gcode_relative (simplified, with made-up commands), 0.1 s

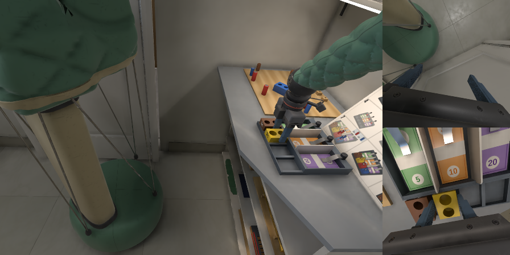R 360 -629 819, 0 0 -100, -73 -68 0, 52. L 13 352 656, 0 0 -100, 0 100 0, 110. Base. Camera -295 -707 1306, 61 44 -65, 63 -77 7

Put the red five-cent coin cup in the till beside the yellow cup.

T1 G91 G1 X2.6 Y0.2 Z13.6
